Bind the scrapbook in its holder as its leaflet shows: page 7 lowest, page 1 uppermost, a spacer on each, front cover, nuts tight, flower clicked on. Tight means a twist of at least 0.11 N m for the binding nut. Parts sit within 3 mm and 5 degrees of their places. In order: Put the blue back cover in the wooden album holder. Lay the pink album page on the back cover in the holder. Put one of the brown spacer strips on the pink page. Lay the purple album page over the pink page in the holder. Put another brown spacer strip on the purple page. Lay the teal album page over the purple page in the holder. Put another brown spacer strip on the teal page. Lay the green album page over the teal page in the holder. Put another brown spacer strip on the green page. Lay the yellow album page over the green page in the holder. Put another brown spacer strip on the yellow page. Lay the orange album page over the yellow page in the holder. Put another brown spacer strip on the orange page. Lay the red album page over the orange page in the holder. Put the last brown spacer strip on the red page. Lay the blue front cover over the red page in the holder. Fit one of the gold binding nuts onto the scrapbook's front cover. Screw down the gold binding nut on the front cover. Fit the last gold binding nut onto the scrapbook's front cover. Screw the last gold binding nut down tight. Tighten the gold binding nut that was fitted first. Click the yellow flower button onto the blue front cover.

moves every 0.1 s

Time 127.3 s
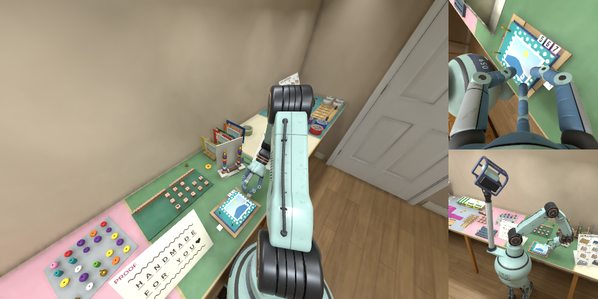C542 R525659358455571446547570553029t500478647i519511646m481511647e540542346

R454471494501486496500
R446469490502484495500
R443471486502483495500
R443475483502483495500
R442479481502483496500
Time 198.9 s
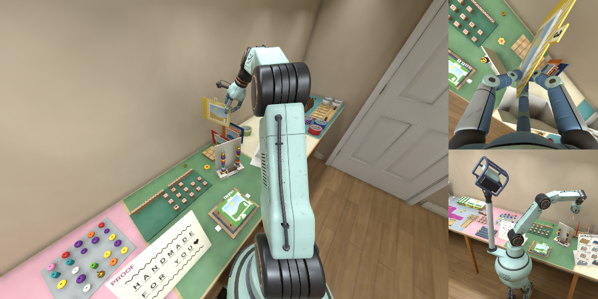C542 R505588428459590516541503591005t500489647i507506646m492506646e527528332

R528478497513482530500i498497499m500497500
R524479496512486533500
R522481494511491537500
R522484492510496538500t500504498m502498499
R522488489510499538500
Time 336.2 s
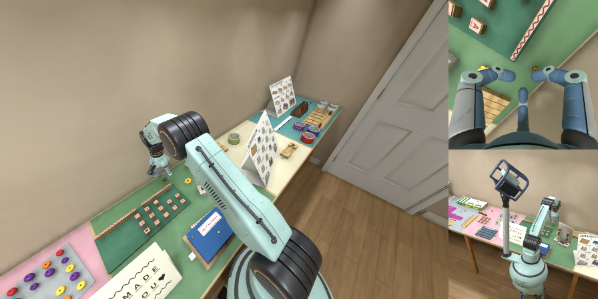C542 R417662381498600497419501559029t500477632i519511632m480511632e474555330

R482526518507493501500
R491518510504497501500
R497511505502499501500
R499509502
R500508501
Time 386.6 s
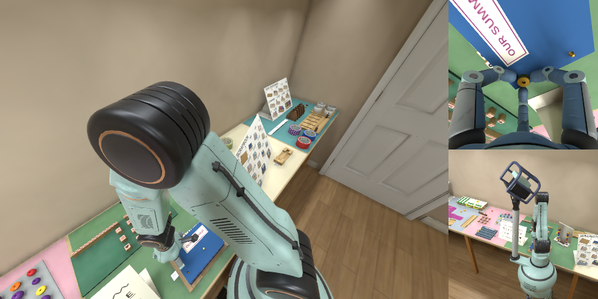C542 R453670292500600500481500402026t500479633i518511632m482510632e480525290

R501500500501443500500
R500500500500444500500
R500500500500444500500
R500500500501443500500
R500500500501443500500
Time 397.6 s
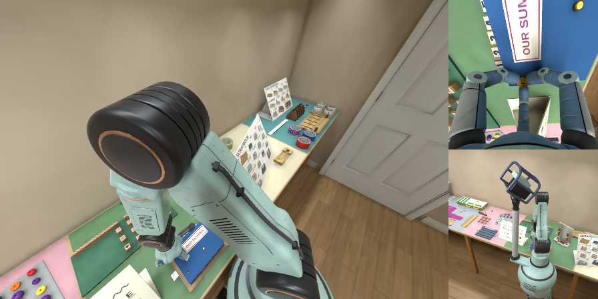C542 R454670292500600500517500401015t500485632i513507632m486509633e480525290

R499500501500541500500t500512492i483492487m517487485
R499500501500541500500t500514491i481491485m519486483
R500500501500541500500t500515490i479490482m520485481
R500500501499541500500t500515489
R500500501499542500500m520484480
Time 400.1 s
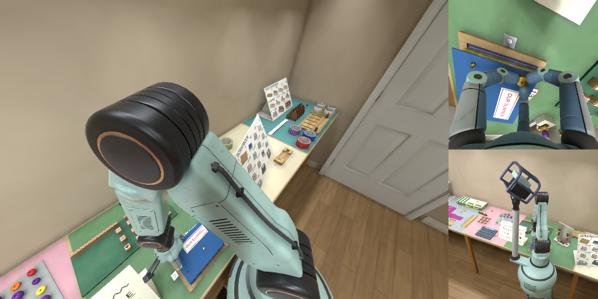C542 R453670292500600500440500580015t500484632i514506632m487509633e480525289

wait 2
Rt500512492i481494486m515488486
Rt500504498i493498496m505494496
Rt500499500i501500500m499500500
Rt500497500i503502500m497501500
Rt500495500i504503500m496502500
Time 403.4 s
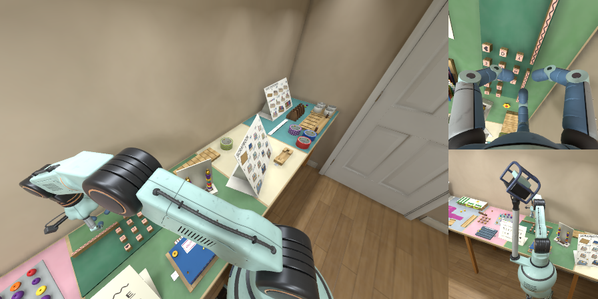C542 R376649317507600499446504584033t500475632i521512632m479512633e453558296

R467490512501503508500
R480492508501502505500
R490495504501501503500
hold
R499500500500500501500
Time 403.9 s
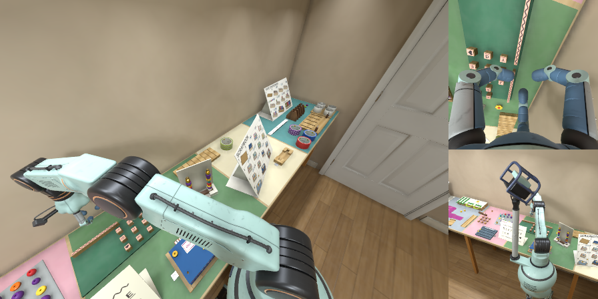C542 R368646320500600500448500585033t500475632i521512632m479512633e450565298

hold
hold
B500501500
B500503500
B500506500
B500509500
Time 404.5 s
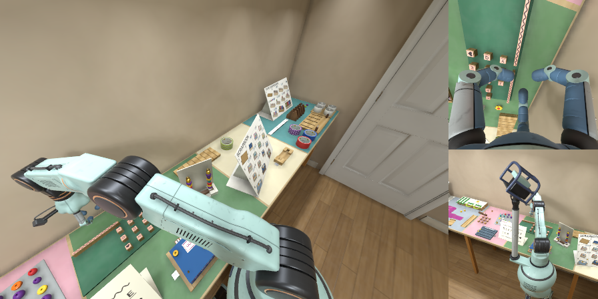C542 R368646319500600500448500585033t500475632i521512632m479512633e450565297

B500511500
B500513500
B500515500
B500517500
B500519500
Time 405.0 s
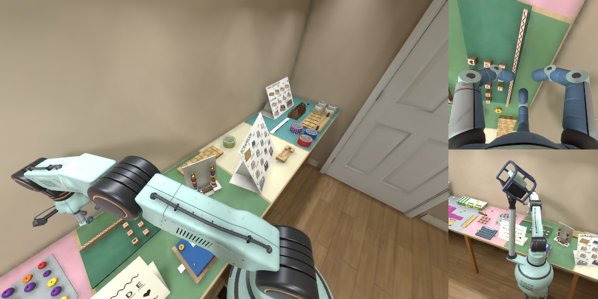C542 R368646319500600500448500585033t500475632i521512632m479512633e450565298

B500522500
B500524500
B500526500
B500527500
B500529500
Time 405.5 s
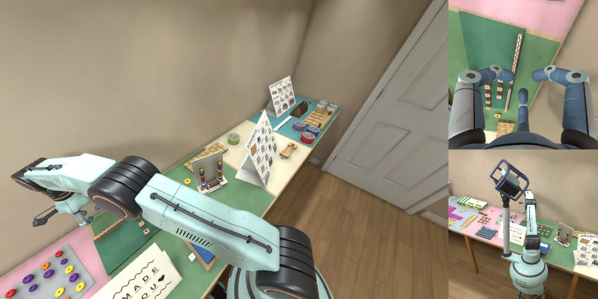C542 R368646320500600500448500585033t500475632i521512632m479512633e450565298

B500531500
B500532499
B500534499
B500535500
B500536500
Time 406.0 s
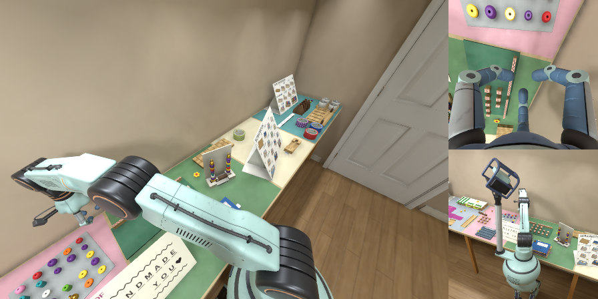C542 R368646320500600500448500585033t500475632i521512632m479512633e450565298

B500537500
B500538500
B500539500
B500539500
B500540500
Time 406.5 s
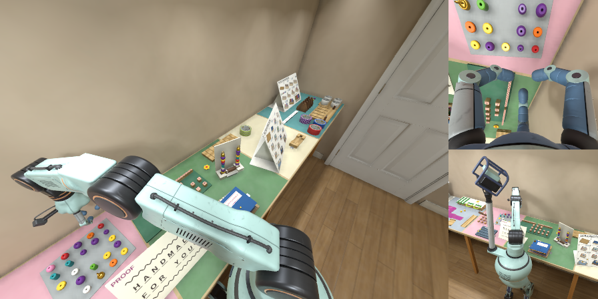C542 R368646320500600500448500585033t500475632i521512632m479512633e450565298

B500540500
B500540500
B500540500
B500540500
B500540499
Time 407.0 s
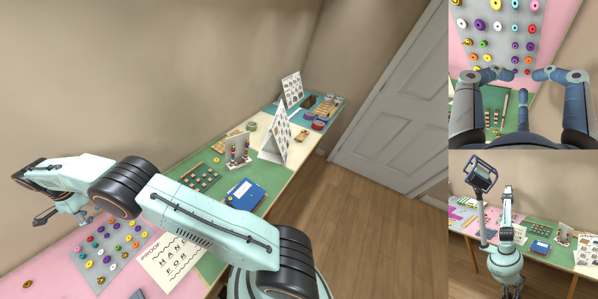C542 R368646320500600500448500585033t500475632i521512632m479512633e450565298

B500540499
B500540500
B500538500
B500538500
B500537500
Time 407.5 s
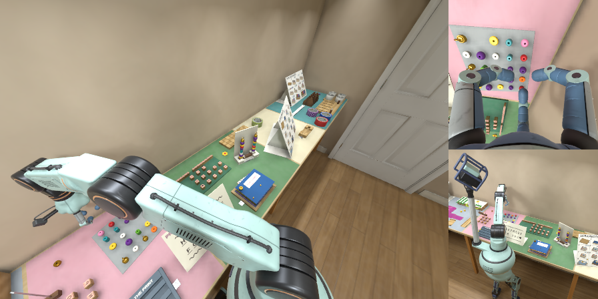C542 R368646320500600500448500585033t500475632i521512632m479512633e450565298

B500536500
B500534500
B500534500
B500532500
B500530500
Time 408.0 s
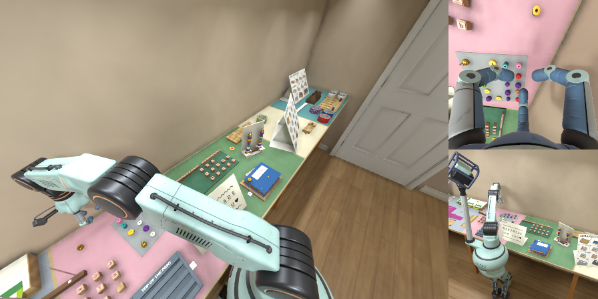C542 R368646320500600500448500585033t500475632i521512632m479512633e449565296

B500528500
B500527500
B500525500
B500523500
B500521500
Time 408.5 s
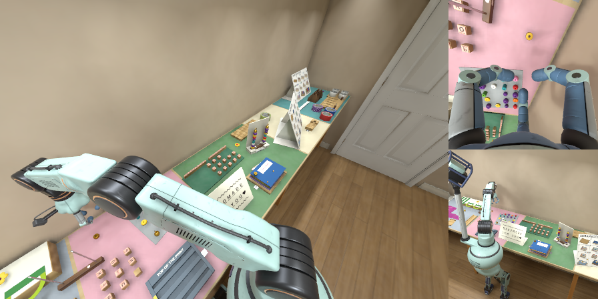C542 R368646320500600500448500585033t500475632i521512632m479512633e450565297

B500519499
B500517499
B500515500
B500512500
B500509500
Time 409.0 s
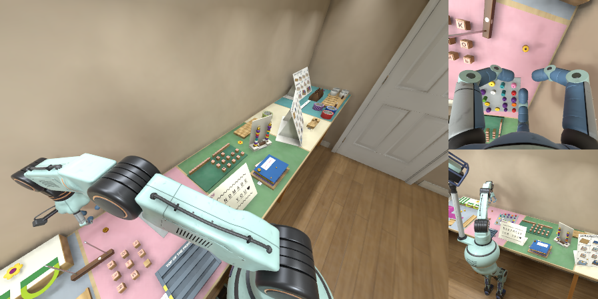C542 R368646320500600500448500585033t500475632i521512632m479512633e450565298

B500507500
B500505500
B500503500
hold
hold
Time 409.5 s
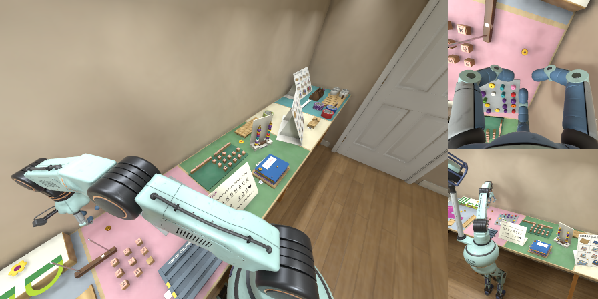C542 R368646320500600500448500585033t500475632i521512632m479512633e450565298

hold
R498501503501498501500
R496505506501496503500
R495515507501497504500
R495527505501500504500
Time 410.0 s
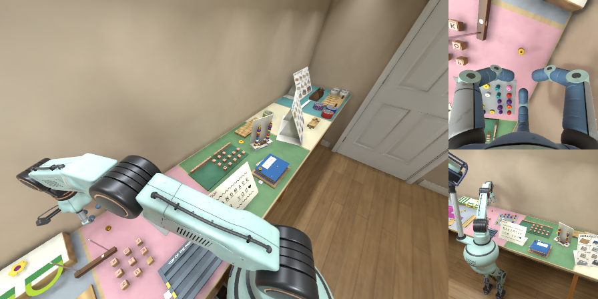C542 R367648321497600501445498583033t500475632i521512632m479512633e450565299

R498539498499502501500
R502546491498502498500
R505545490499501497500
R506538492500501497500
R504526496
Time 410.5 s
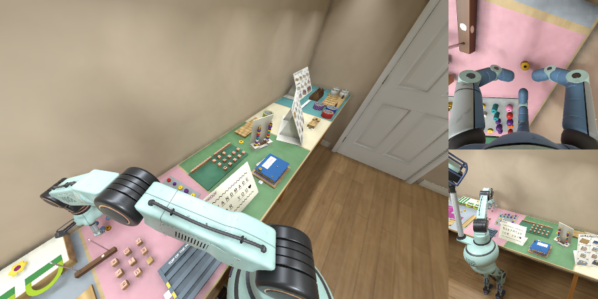C542 R367669319499600500447499585033t500475632i521512632m479512633e446576298

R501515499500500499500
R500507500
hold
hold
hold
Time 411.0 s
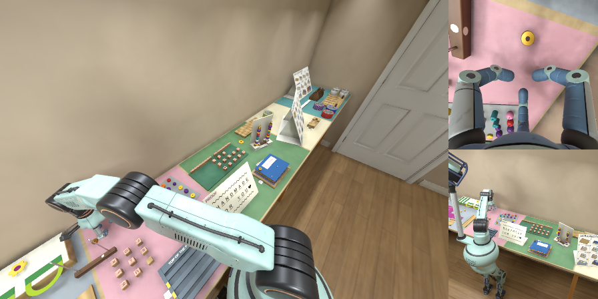C542 R368675318500600500447500585033t500475632i521512632m479512633e446579298

R497499498500502500500
R493498494500506500500
R488499488500511500500
R484499483500515500500
R485500480500516500500
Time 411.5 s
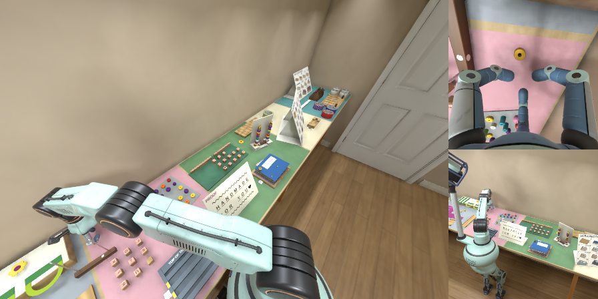C542 R362674312500600500463500593033t500475632i521512632m479512633e444584295

R486501479500516501500
R490501483500512501500
R494502489499508500500
R498501495499504500500
hold
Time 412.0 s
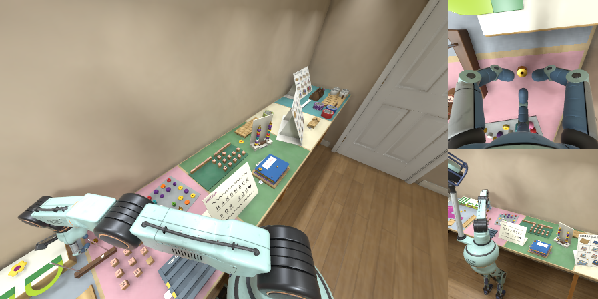C542 R359675306500600500479500598033t500475632i521512632m479512633e442591291

R499499500
hold
R500500500
hold
hold
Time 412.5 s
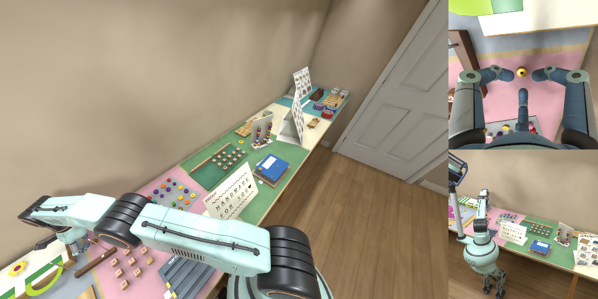C542 R359675306500600500479500598033t500475632i521512632m479512633e442591291

hold
R500502500
R500504500
R501506499
R501506499
R501505499
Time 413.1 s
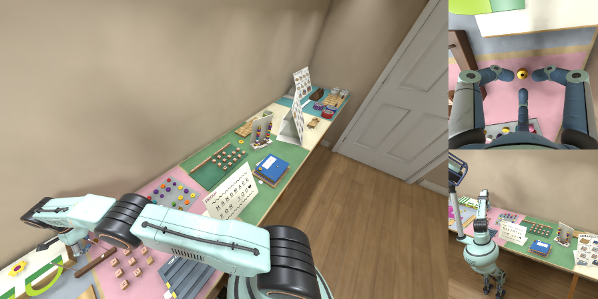C542 R359677306500600500479500598033t500475632i521512632m479512633e442591291

R501506499
R500505499
R500506500
R500506500
R500506500
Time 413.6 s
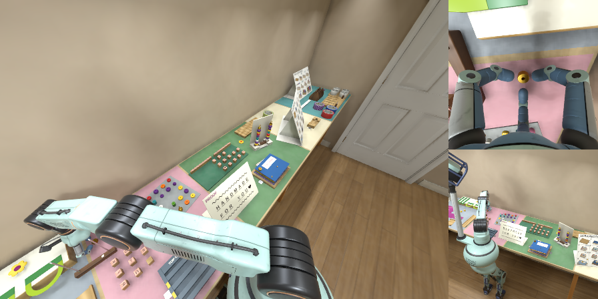C542 R359680305500600500479500598033t500475632i521512632m479512633e441593291

R500506500
R500506500
R500505500
R500505500
R500506500
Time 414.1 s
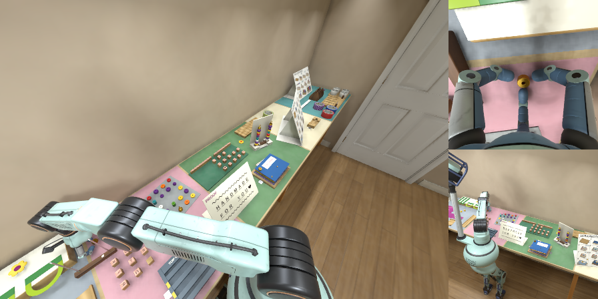C542 R359683305500600500479500598033t500475632i521512632m479512633e441595291

R500506500
R500499500
Rt500501501m501500501
hold
hold
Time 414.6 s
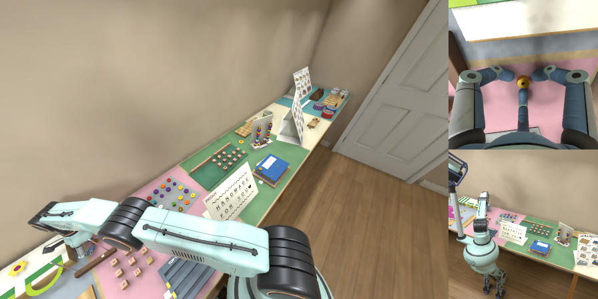C542 R359683305500600500479500598032t500476633i521512632m479512633e441595291

hold
hold
Rt500511500i490495501m509495500
Rt500502498i498499499m503498498
Rt500503497i495498497m506497497
Rt500503497i495497496m506497496
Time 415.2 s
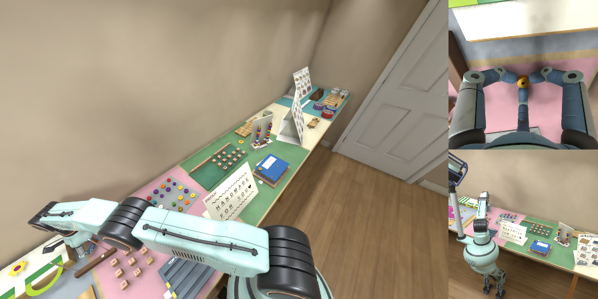C542 R359683305500600500479500598022t500481631i517509631m484509631e441595291

Rt500505499m505497498
Rt500497502i502501502m498501502
Rt500498500i500500501m500499500
Rt500501499i497499498m503498498
Ri496498498
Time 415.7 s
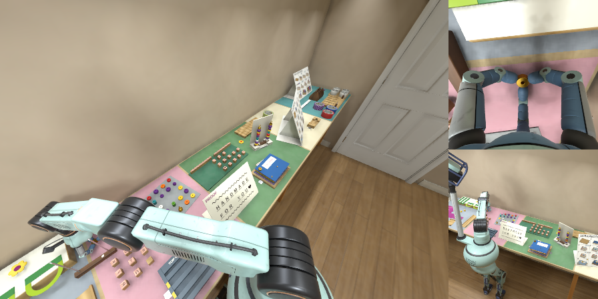C542 R359683305500600500479500598018t500481631i515508631m486508631e441595291

Rt500503499i496498498m504498498
Rt500503499
hold
R500499500
R500497500
R501491501
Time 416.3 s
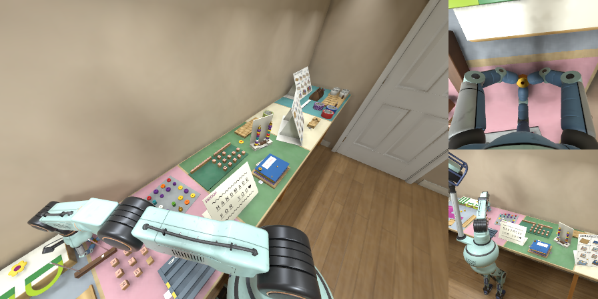C542 R359683305500600500479500598017t500482631i514508631m487508631e441595291

R502484502500499500500
R506479511500497499500
R514478523500494498500
R523479535499491497500
R530480544499488496500
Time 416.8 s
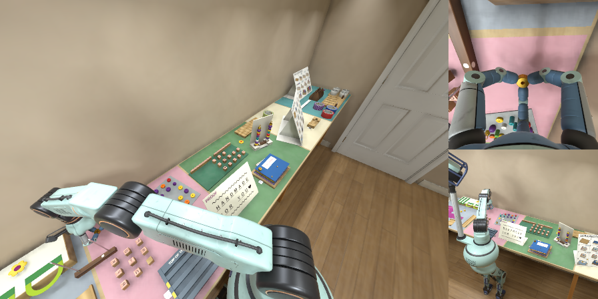C542 R365673314502600499471501596017t500482631i514508631m487508631e444582296

R535481549499486496500
R538481548498486497500
R539480546498486498500
R540479545498486498500
R542479543498485498500
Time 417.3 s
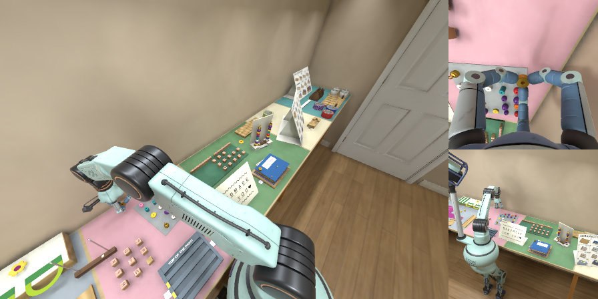C542 R383663337506600497449506586017t500482631i514508631m487508631e455565310

R543480542498485499500
R543479541499486500500
R544479539499485500500
R546479538499485500500
R547480537499485500500
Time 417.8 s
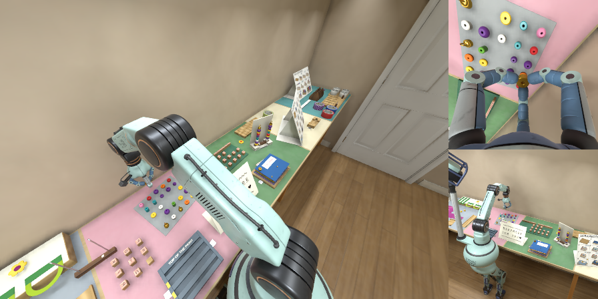C542 R409651362507600496425508566017t500482631i514508631m487508631e469550319

R549479536499484500500
R550480535499483501500
R550481533500484501500
R551481532500484501500
R553482530500483501500
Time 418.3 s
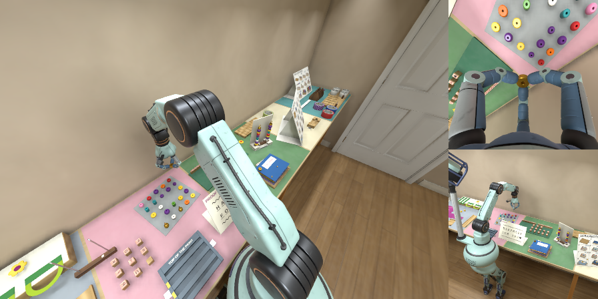C542 R436640380505600496409506540017t500482631i514508631m487508631e485539325

R553483528501483501500
R555485527501482501500
R557486526501482501500
R558488523502482501500
R559489521502482501500
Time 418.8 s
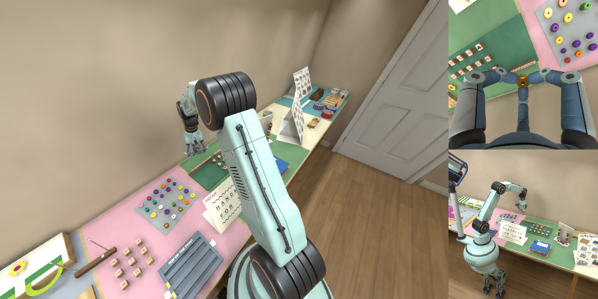C542 R466632394502600499400502508017t500482631i514508631m487508631e501530327

R560492519502482500500
R561495517502482500500
R562497514503481500500
R562500511503481499500
R563503507502482498500
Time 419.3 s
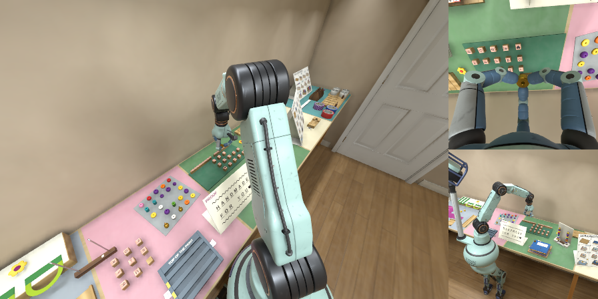C542 R499630403500600503403501474017t500482631i514508631m487508631e516526327

R562506504501483498500
R562510500501483498500
R561513496501483498500
R560517492501484498500
R558520488500485498500
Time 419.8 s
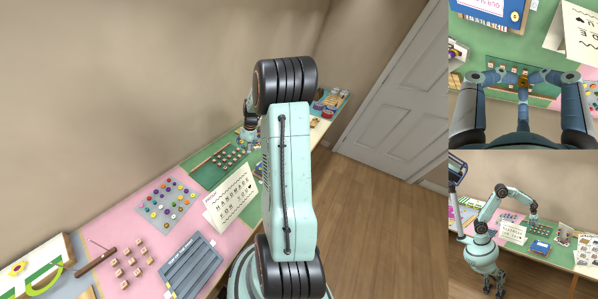C542 R529635403500600505415502448017t500482631i514508631m487508631e528524328

R556523483499485498500
R554526478499486498500
R549528474498487499500
R545530471498488499500
R535530474498491499500
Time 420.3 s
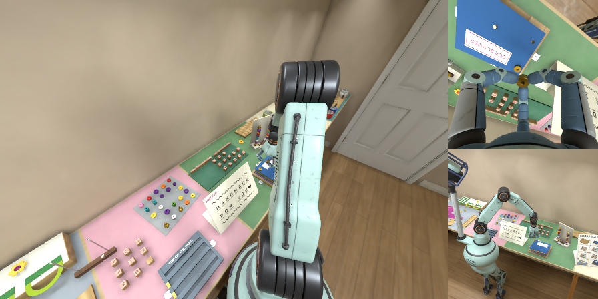C542 R558648392500600502431502427017t500482631i514508631m487508631e540526330

R524529479498494499500
R513525487499496499500
R505518495
R501510499
R500504500
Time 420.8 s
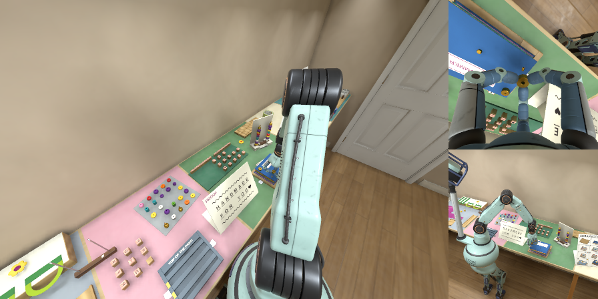C542 R567661384500600501438501422017t500482631i514508631m487508631e545531334

hold
R500500500
hold
R500501500
R500503500
R499505501
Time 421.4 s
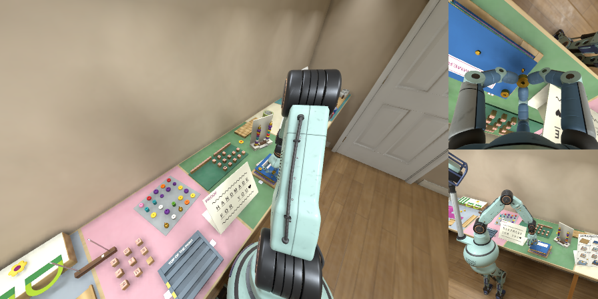C542 R567663384501600501438501422017t500482631i514508631m487508631e546531335

R499505501t500503498i497498499m504498499
R499505500
R500506500
R500506500
R499506500
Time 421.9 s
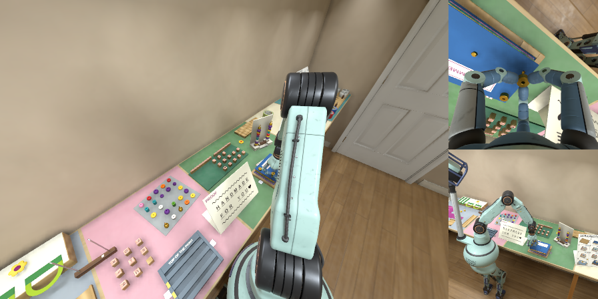C542 R567665384501600501438501422017t500483631i515508632m487508632e546533337

R499505500
R500505500
R500505500
R500506500
R500506500
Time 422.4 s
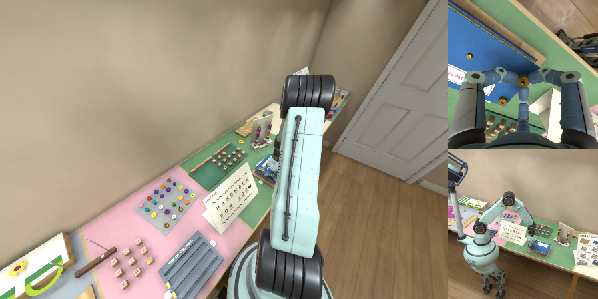C542 R567669384501600501438501422017t500483631i515508632m487508632e546535338

R500506500
R500505500
R500504500
R500500500
hold
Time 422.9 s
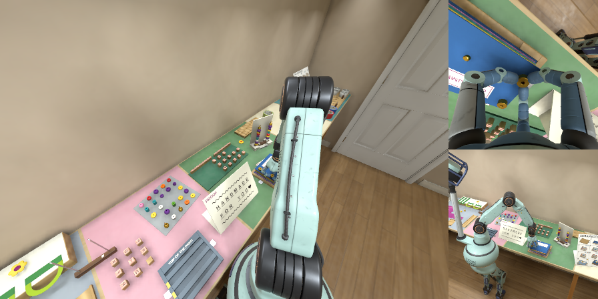C542 R567670385501600501438501422017t500483631i515508632m487508632e547536340

hold
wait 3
R500500500500523501500
R500500500500546501500t500503499i496498498m504497497
R500500500500555501500
R500500500500555501500m505496496
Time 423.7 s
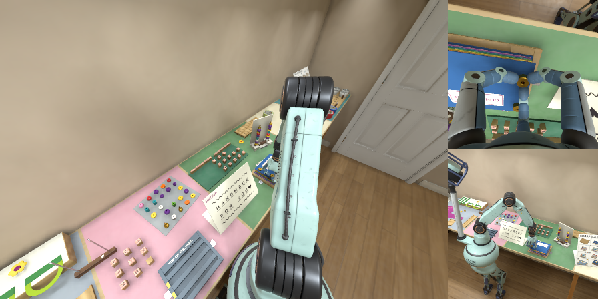C542 R567670385500600500410500456017t500482631i514508631m487508632e547536340

R500500500500556501500
R500500500500556500500
R500500499500556500500
R499500499501556501500
R499500499501557501500
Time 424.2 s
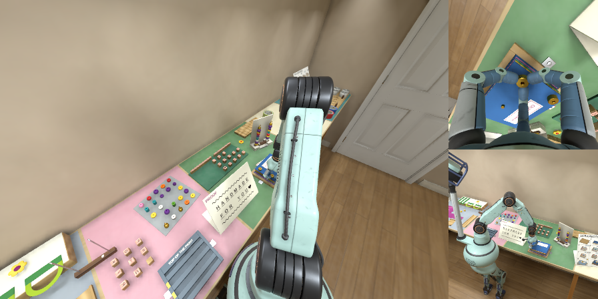C542 R567670385500600500423500564017t500482631i514508631m487508631e547536339

R500500499500556501500
R499500499500556501500
R499500499501556501500
R499499499501556501500
R499499499500556501500
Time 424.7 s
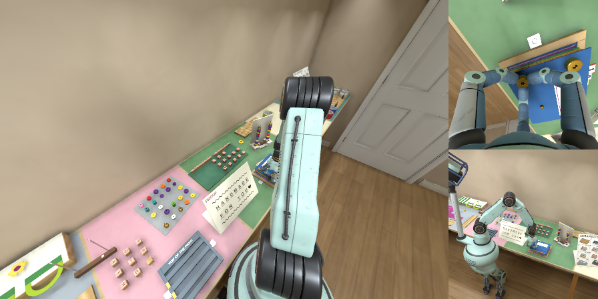C542 R567670385500600501516499599017t500483631i514508631m486508632e547536339

R499500499500556501500
R499500500500556500500
R499500500501556500500
R498500500501557501500m506495495
R499499500501557501500m505495496
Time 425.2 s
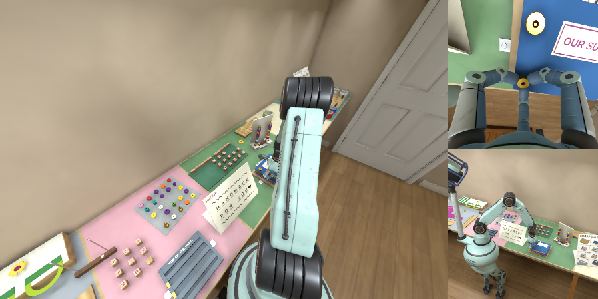C542 R567670385500600500594500535017t500483631i514508632m486509632e547536340

R499500500500556501500
R498500500500555501500i496498498
R499499500501555500500
R499499500501555500500m505494496
R499500500500556501500
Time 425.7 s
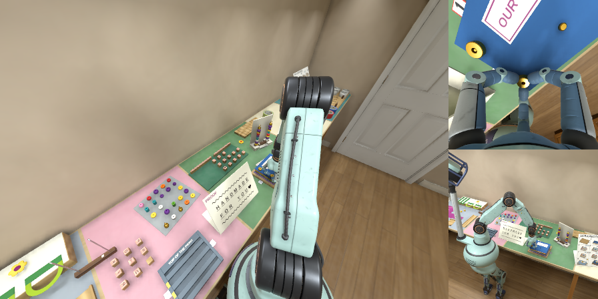C542 R567670384500600501583500445017t500483631i514509632m487509631e547536339

R499500500500556501500
R499499501500555500500t500502499m505495496
R499499501500556500500
R499500501501552500500
R499500501501532500500i495499497m505496496
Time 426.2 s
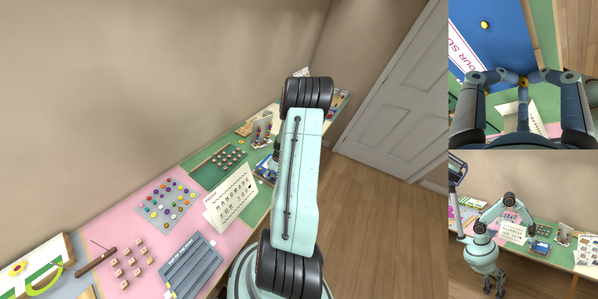C542 R567670384500600500495500400017t500483631i515508632m487507631e547536340

R499499500500512500500
hold
R500500501
Rt500502499i496499498m504497498
R500500500500497500500t500501499i499499499m501499499
